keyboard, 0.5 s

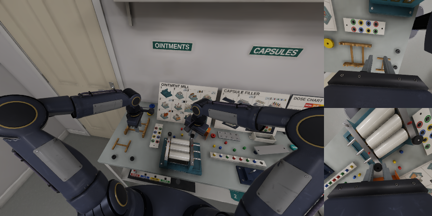R 178 561 356, 1 100 0, -75 1 66, 24. L -137 532 389, 0 100 0, -18 0 -98, 31. Base. Camera 707, 0 69 72, 100 0 0

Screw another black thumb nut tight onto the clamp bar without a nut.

R> f1 w2 q1 x24
